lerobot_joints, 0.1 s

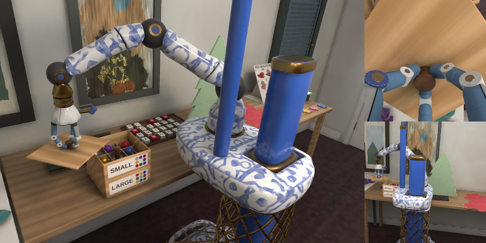R joints -49 53 28 70 -25 63 -60, 308 525 222, 1 0 -100, -76 65 -1, 16, tips 0 -16 146, 13 8 146, -14 8 147. Torso joints 595. Base. Camera -535 737 707, 68 -59 -43, -63 -77 6
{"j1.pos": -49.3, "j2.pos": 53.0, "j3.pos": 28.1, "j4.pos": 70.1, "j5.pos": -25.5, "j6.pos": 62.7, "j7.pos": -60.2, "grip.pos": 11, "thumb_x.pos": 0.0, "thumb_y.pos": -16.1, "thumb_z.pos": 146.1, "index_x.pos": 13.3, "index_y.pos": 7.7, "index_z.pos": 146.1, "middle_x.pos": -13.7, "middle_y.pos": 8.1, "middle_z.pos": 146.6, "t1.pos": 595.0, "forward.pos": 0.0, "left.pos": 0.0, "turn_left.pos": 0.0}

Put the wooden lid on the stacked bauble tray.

{"j1.pos": -43.7, "j2.pos": 48.3, "j3.pos": 31.1, "j4.pos": 81.1, "j5.pos": -27.3, "j6.pos": 58.4, "j7.pos": -71.0, "grip.pos": 1, "thumb_x.pos": 0.0, "thumb_y.pos": 6.1, "thumb_z.pos": 133.6, "index_x.pos": -13.4, "index_y.pos": -7.3, "index_z.pos": 126.3, "middle_x.pos": 14.4, "middle_y.pos": -9.6, "middle_z.pos": 124.8, "t1.pos": 595.0, "forward.pos": 0.0, "left.pos": 0.0, "turn_left.pos": 0.0}
